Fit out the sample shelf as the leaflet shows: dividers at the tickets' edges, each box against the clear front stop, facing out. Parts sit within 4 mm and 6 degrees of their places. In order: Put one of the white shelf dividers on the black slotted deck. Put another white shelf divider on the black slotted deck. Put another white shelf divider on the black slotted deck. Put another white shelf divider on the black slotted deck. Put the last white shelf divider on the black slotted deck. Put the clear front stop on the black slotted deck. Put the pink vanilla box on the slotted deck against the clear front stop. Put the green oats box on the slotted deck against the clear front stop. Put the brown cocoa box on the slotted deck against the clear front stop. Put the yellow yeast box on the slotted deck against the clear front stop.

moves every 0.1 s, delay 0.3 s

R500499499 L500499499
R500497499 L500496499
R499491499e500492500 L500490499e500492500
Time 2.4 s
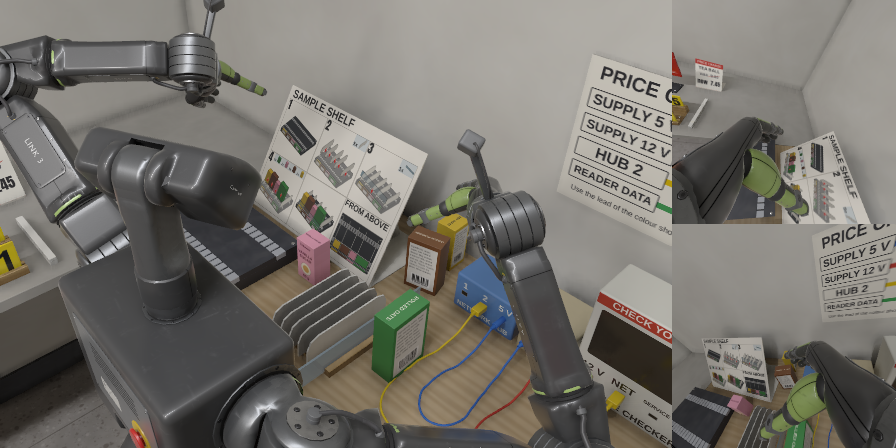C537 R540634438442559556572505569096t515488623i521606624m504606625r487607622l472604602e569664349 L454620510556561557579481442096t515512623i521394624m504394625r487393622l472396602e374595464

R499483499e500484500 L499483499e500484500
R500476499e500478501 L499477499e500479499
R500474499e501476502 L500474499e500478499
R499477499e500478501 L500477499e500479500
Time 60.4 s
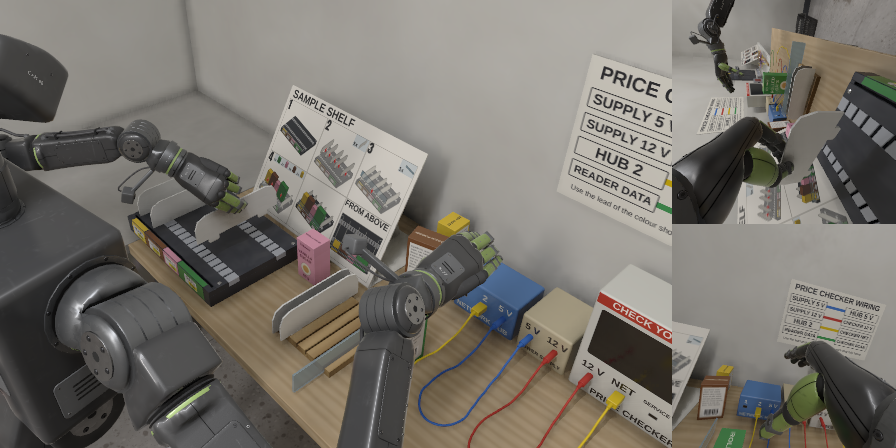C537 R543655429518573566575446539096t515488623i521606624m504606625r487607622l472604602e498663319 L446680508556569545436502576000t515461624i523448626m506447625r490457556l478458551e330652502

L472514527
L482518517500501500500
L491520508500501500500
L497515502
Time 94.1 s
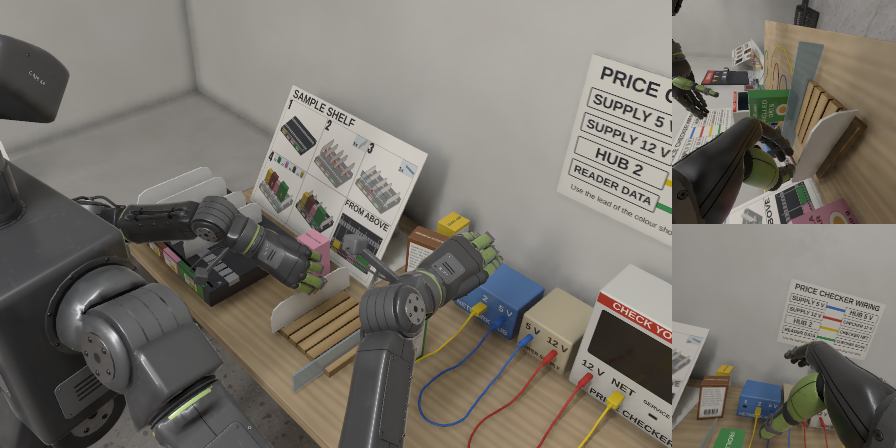C537 R543655429518573566575446539096t515488623i521606624m504606625r487607622l472604602e498663319 L489696466554569548434499575009t515465624i524441625m506441625r490460566l479461560e379681486

hold
L498499500
L498499501
hold
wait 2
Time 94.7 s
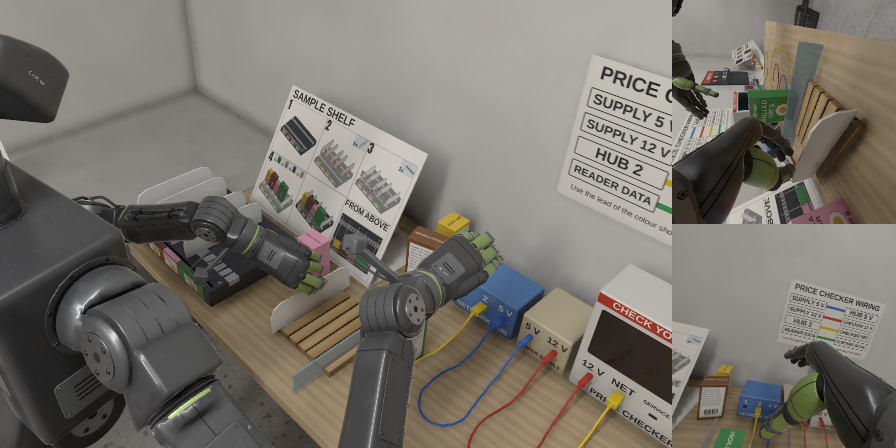C537 R543655429518573566575446539096t515488623i521606624m504606625r487607622l472604602e498663319 L489696466554569548434500575009t515465624i524441625m506441625r490460566l479461560e379681486

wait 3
L498502500501500501500
L497505501502499502500
L497508502502499502500
L498510501502500502500
L499510499
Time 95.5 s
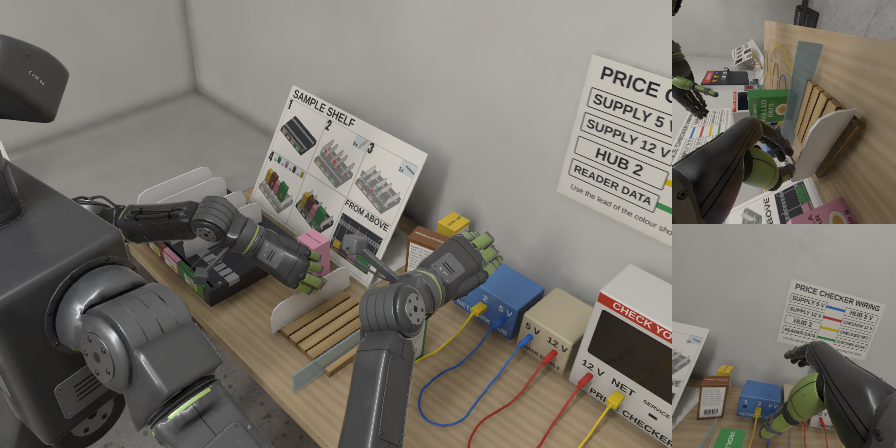C537 R543655429518573566575446539096t515488623i521606624m504606625r487607622l472604602e498663319 L488697467553569549434498575009t515465624i524441625m506441625r490460566l479461560e379681486

L501508497
L501506497
L500503498
hold
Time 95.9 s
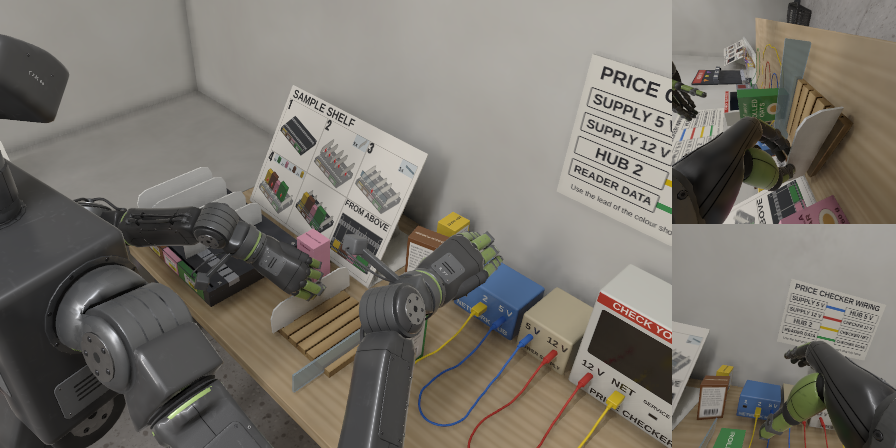C537 R543655429518573566575446539096t515488623i521606624m504606625r487607622l472604602e498663319 L488702467551569551433495574009t515465624i524441625m506441625r490460566l479461560e379682485

hold
Lt500495500i500504500m500505500
hold
Lt500495500i500505500m500505500
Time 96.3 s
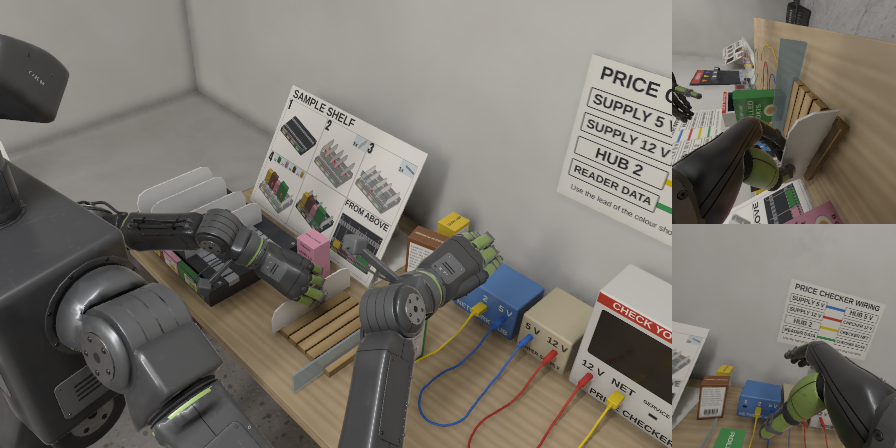C537 R543655429518573566575446539096t515488623i521606624m504606625r487607622l472604602e498663319 L489703466551569551433495574009t515465624i524441625m506441625r490460566l479461560e380682485

Lt500495500i500505500m500505500
Lt500501500i500505500m500500499
Lt500494498i499502499m500503498r500500499l500500499
Lt501488495i498503498m500504497r500500497l500500497
